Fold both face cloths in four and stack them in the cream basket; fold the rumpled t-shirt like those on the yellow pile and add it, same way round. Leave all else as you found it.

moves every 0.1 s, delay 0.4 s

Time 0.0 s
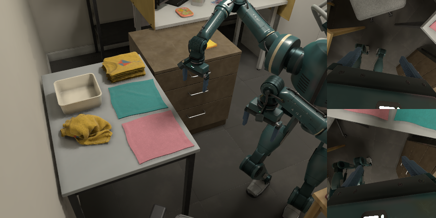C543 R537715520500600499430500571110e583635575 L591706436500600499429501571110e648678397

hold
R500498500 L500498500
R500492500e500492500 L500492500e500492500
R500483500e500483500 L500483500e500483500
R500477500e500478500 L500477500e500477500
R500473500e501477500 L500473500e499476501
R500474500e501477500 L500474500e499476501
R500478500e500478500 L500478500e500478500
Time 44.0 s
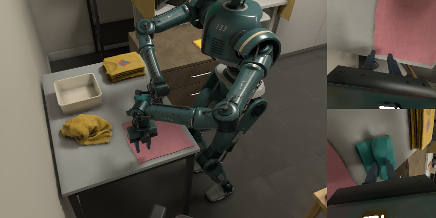C543 R484736521475576561478435573026e480661552 L480734438500600500593501537035e551668418

R500500500
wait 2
R502500496498500499500
R503500491496500498500
R504499487495500498500
R505499486494500497500
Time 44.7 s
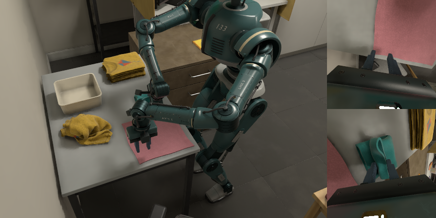C543 R485736520475576560478436573030e480661552 L480734438500600500593501537035e551668419

R505498486492500497500
R504497488492500497504
R504494489491500496500
R504489491490500495509
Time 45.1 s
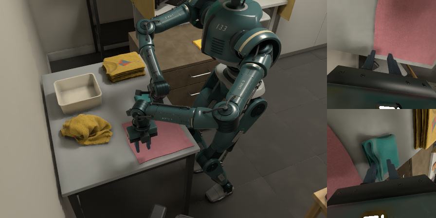C543 R486736515478581554476442578030e480661552 L480734438500600500593501537035e551668419

R503480492488500495500
R502474494486500494504
R501480499486501494500e487487530
R499492506487501494500e488492533
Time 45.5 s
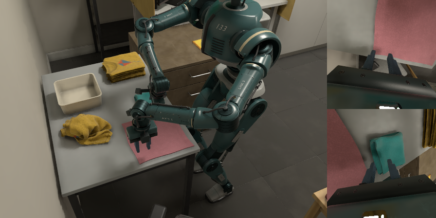C543 R488733511483589543473454585042e478659556 L480734438500600500593501537035e551668418

R495499516488500494500e488499543
R490500526488500495503e489500553
R487500536488500495500
R485501542488500495500 L500501500
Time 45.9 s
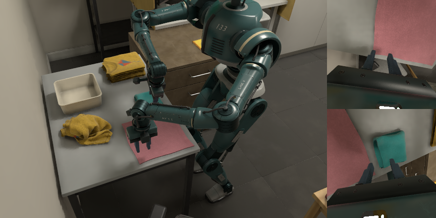C543 R488725510490597524471475592046e473654568 L480734438500600500593501537035e551668418

R486500539491500495500
R490500529494500497500
R495500515497500498500
hold
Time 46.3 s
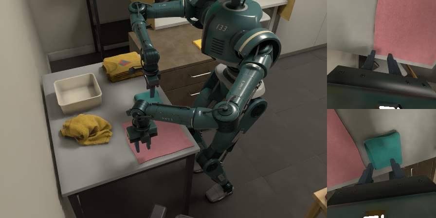C543 R484725522496600508470492595049e470654586 L480734438499600500593501537035e551668418

hold
hold
R499506500
R499512499
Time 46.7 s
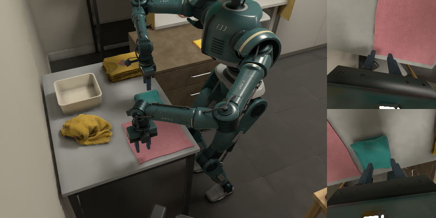C543 R480725532500600499469501595049e472655606 L480734438500600500593501537035e551668418

R499519497500499500500
R498522497
R499524497501499501500
R498523497
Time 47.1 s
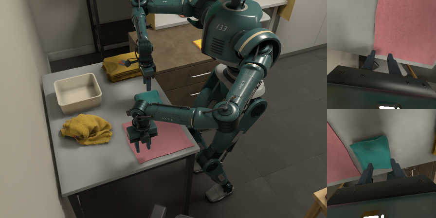C543 R480728532501600500470501595049e472656606 L480734438500600499593501537035e551668418

R499519497500499500500e500507493
R499513498
R499506499
hold
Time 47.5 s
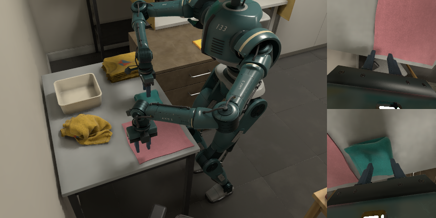C543 R480736531500600500468500595049e472660603 L480734438500600499593501537035e551668418

hold
hold
R500501500
R500502500
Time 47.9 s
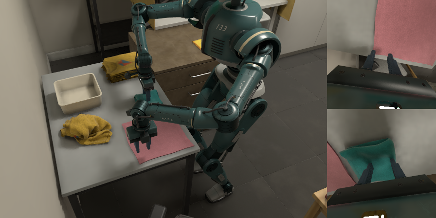C543 R479741530500600500468500595049e472663601 L480734438500600500593501537035e551668418

R500503500
R500503500
R500503500
R500503500
R500503500500500500493
hold
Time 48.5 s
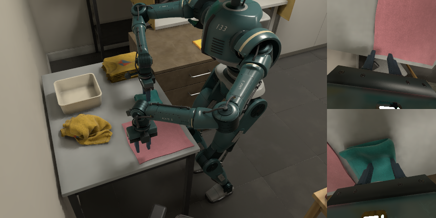C543 R479742530500600500468500595049e472663601 L480734438500600500593501537035e551668418

R500503501
hold
R500503501501500500493
hold
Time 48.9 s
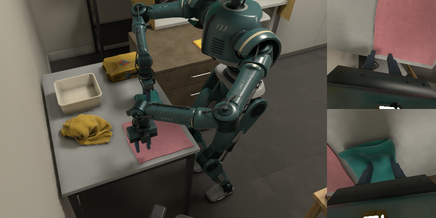C543 R479742530500600500468500595043e472663601 L480734438499600500593501537035e551668418

R500504500
R500504500500500500500
hold
hold
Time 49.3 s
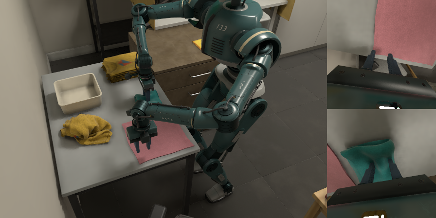C543 R479742530500600500468500595036e472663601 L480734438499600500593501537035e551668418

R500503501500500500492
hold
R500504501
hold
R501504501501500500492
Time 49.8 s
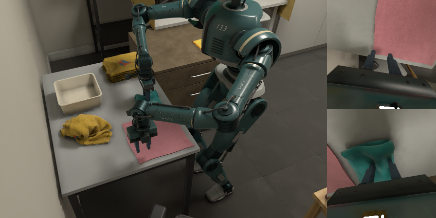C543 R479743530500600500467500595036e472664601 L480734438499600499593501537035e551668419

hold
hold
hold
R501503501500500499490
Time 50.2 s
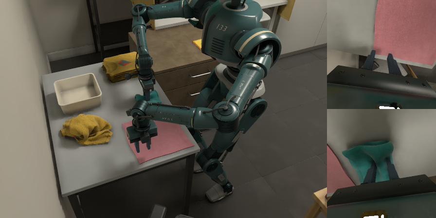C543 R479743530499600500467500595025e472664601 L480734438499600500593501537035e551668418

hold
R500504501
hold
R501504501500501500492
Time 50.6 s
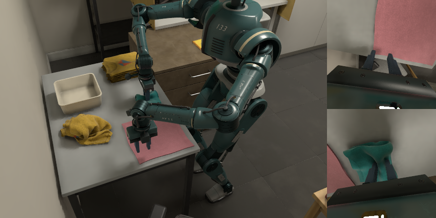C543 R479743530499600500467499594020e472664601 L480734438499600500593501537035e551668418

hold
hold
hold
R500503501501500499493
hold
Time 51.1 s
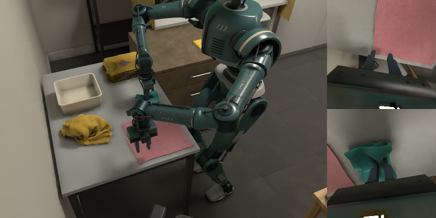C543 R479743530499600500468500595015e472664601 L480734438499600500593501537035e551668418

R501504500
R501504500500500500500
hold
hold
hold
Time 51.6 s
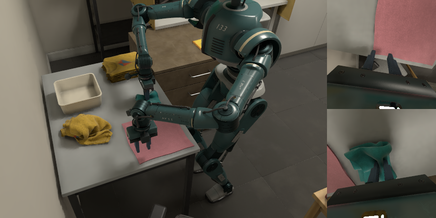C543 R479743530500600500468500595014e472664601 L480734438499600500593501537035e551668418

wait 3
R500496500500501500500
R500490500500502500500
R499484500500503500500
R498478500500503500500
R497475499500504500500
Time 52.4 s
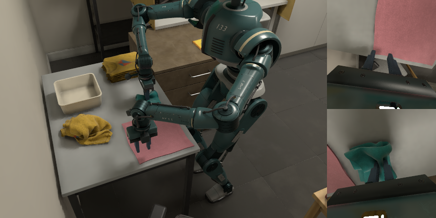C543 R479742530500600500468500595014e472663601 L480734438499600499593501537035e551668418

R497476499500504500500
R496478499500506500500
R494481500499508501500
R490481501498512502500
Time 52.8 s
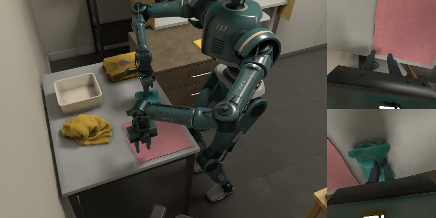C543 R478735530500600500472500596014e472660603 L480734438500600500593501537035e551668418

R487481502498515502500e501489510
R484481503497517502500e501487508
R479481505497517503500e502489510
R476482506498516503500
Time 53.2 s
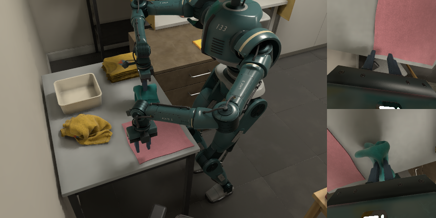C543 R476725530499600499481501598013e472656605 L480734438500600500593501537035e551668418

R474482506498517503500
R472486506497517503500
R471487506497516504500
R470489506498516504500
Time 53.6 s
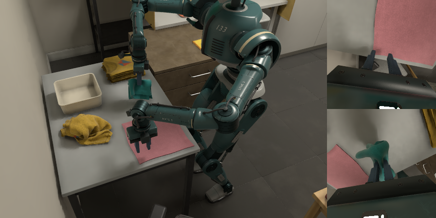C543 R468717532494600496505504600013e473651609 L480733438500600500593501537035e551668418

R471491505498516503500
R471494504497516503500
R471497503496516503500
R471499502496515503500
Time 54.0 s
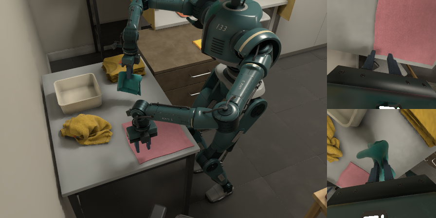C543 R458711534489599494526508596013e474650612 L480734438500600500593501537035e551668419

R472500501495515503500e499500499
R471501499495514503500e499499498
R470501499495514503500
R469501499495514502500
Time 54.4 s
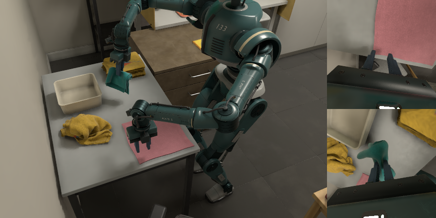C543 R445709536484598493547514587013e474649613 L480734438500600500593501537035e551668419

R469502499494514502500
R468502498494514503500
R467503497495514503500
R466504496495514503500
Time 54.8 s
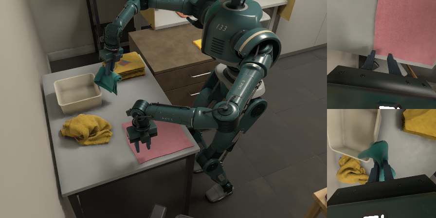C543 R433709537479597490563521575013e474650611 L480734438499600499593501537035e551668419

R465505496495514503500
R464506496495514503500e498503482
R466507496495513503500
R472505496496511503500
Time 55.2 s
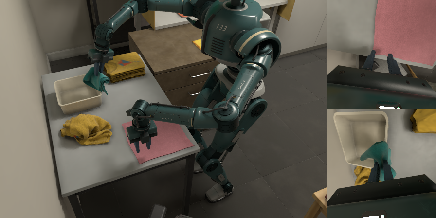C543 R417710536473595488577529556013e472653606 L480734438500600499593501537035e551668419

R480504497497508502500
R490502498498504501500
R497500500
hold
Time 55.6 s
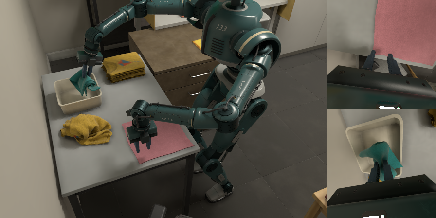C543 R404713535468594487585535540013e471654599 L480734438500600499593501537035e551668418

hold
hold
hold
R500500500
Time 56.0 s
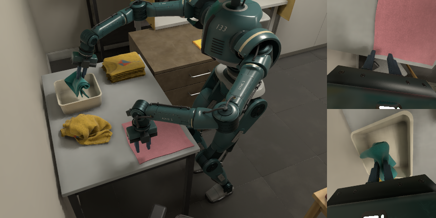C543 R399714534465593486587537533012e471656595 L480734438500600500593501537035e551668418

hold
hold
hold
hold
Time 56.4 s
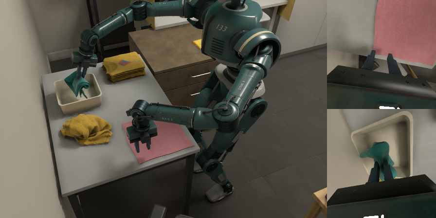C543 R399714534465593486587537533012e471656595 L480734438500600500593501537035e551668418

hold
hold
hold
hold
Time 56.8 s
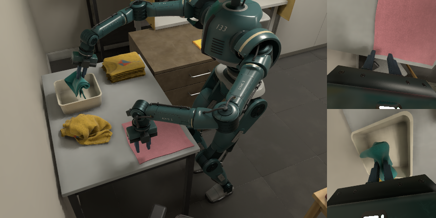C543 R399714534465593486587537533012e471656595 L480734438500600500593501537035e551668418

hold
hold
hold
hold
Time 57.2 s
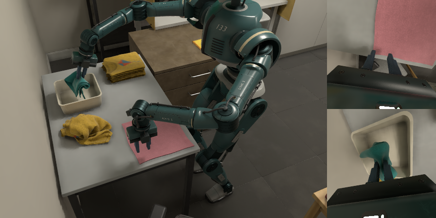C543 R399714534465593486587537533012e471656595 L480734438500600500593501537035e551668418

hold
hold
hold
hold
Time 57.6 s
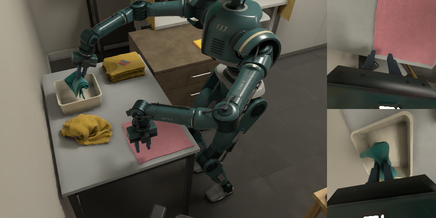C543 R399714534465593486587537533012e471656595 L480734438500600500593501537035e551668418

hold
hold
hold
R490501496499501502500
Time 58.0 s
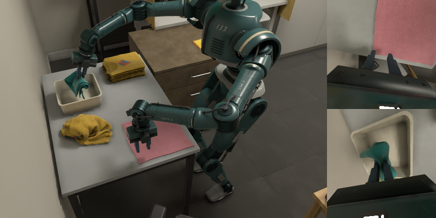C543 R399714534465593486587537533012e471656595 L480734438500600500593501537035e551668418

R480503493498501504500
R473505490497500506500
R470507489496500508500
R474508490496500508500
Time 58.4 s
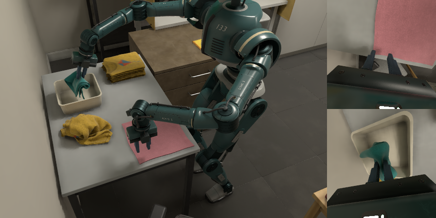C543 R398714534465593486587538533012e471656594 L480734438500600500593501537035e551668418

R479510492497500508500
R488511496497501507500
R496512499498501506500
R502514501
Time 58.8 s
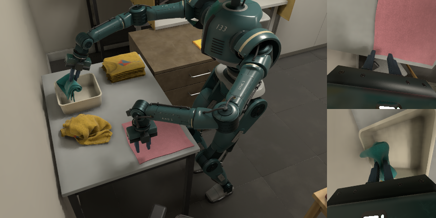C543 R388716530459589483584545532012e471659585 L480734438500600499593501537035e551668418

R505515502499499501500e500504509
R508514503500499499500
R510512504501500497500
R512511505502500495500
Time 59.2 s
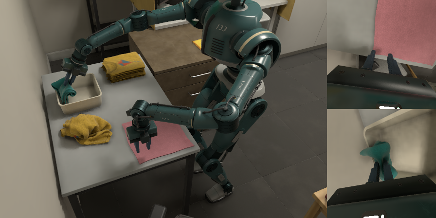C543 R383721529450584480579554529012e472663583 L480734438500600499593501537035e551668418

R512510506502500495500
R514509506502500495500
R514509506502500494500
R513509506503500494500
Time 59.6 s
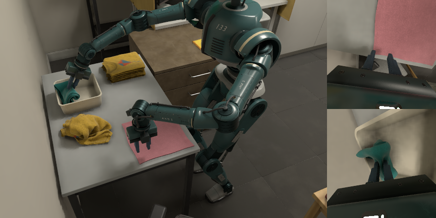C543 R386727530451585480580552530012e472664585 L480734438499600500593501537035e551668418

R512510505503500493500
R512511504503500492500
R511511504503500492500
R510511504503500493500
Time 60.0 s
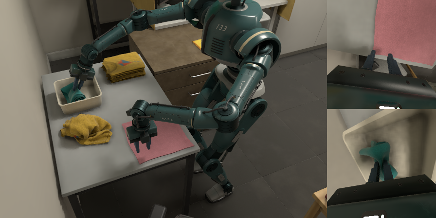C543 R392731532458589483583545531012e472665588 L480734438500600500593501537035e551668418

R509510504503500493500
R508508503503500494500
R506506502502500496500
hold
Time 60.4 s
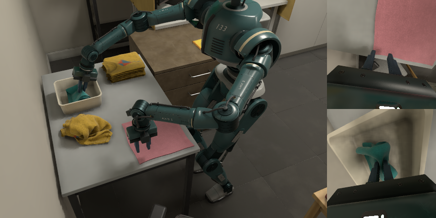C543 R397736534469594487588534533012e472667586 L480734438500600500593501537035e551668418

hold
hold
R500502500501500498500
R500504500502500497500
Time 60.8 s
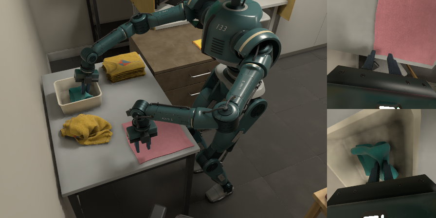C543 R400739535476596490590526534012e472668584 L480734438500600500593501537035e551668418

R501504500502500497500
R500502501501500498514
R500501501501500499504
R500501500500500500509
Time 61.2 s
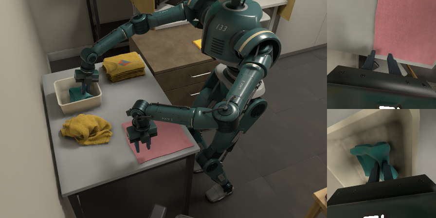C543 R400739535477597490591525535012e473668581 L480734438500600499593501537035e551668418

R500500500500500500500
hold
hold
hold
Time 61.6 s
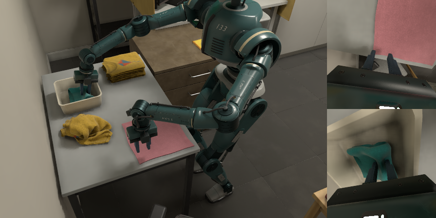C543 R400740536479598492591522535021e473669579 L480734438500600499593501537035e551668418

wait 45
R500500500500500500511
hold
hold
hold
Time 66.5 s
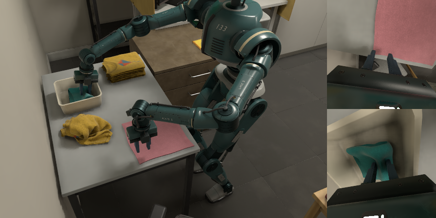C543 R400740536479598492591522535028e473669579 L480734438500600500593501537035e551668418

R500500500500500500511
hold
R500500500
hold
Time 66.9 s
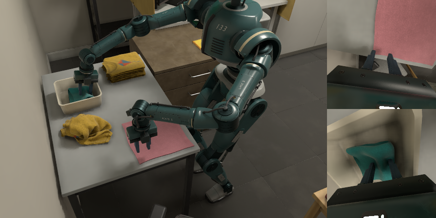C543 R400740535479598492591522535039e473668579 L480734438500600500593501537035e551668418

R500499500
R500495500500499500500
R501490501501497500500
R501483501501496500500
R502476501501496500500
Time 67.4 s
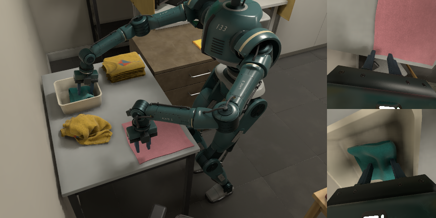C543 R400740535479598492591522535050e473668580 L480734438500600500593501537035e551668418

R502469500501496500500e496481513
R503468501501496500500
R502473501500497500500
R502481501500498500500
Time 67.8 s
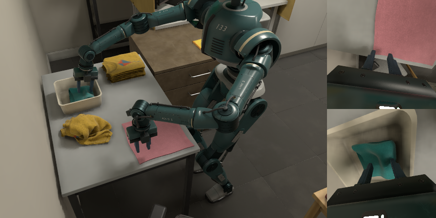C543 R401734536480598492589522539050e472666582 L480734438500600500593501537035e551668418

R501490500
hold
hold
hold
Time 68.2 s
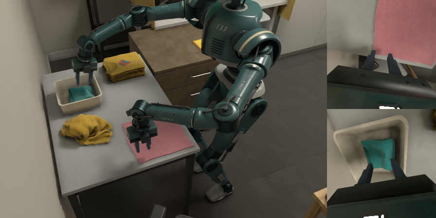C543 R402722536480598492587522544050e471659587 L480734438500600500593501537035e551668418

R504499499501496500500
R509498498502491500497
R513497497502486500500
R516498495503483499496
R518498494503482499500
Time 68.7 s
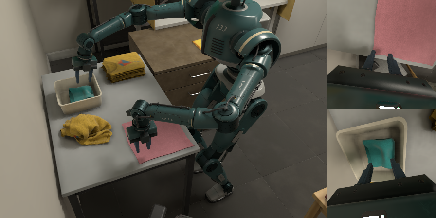C543 R402720536480598492587522545050e471658589 L480734438500600500593501537035e551668418

R518498494503482499500
R517497494503482498500
R517498493503481498497e500495502
R517499494503482499500
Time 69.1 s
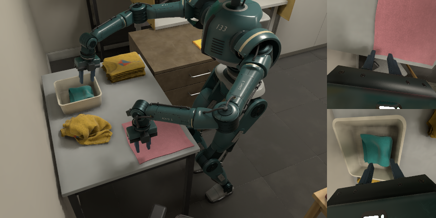C543 R408719534482598492575519563046e471657593 L480734438500600500593501537035e551668418

R517499494503482499500
R517499493503481499500
R516499492503481499497
R515500492504482499500
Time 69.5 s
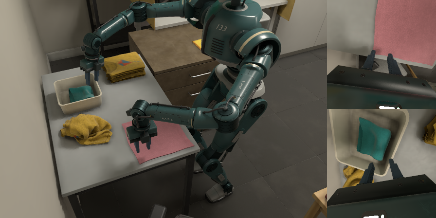C543 R414718532485599491558516580043e471656594 L480734438500600500593501537035e551668418

R515500492504482499500
R515500491503482499500
R514499491503482499497
R514500491503482499500e500496495
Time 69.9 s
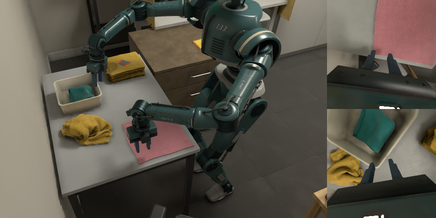C543 R422718528489599493531510595040e471656594 L480734438500600500593501537035e551668419

R514500490503482499500
R513500490503482499500
R512500490503482499500
R512500489502481499500
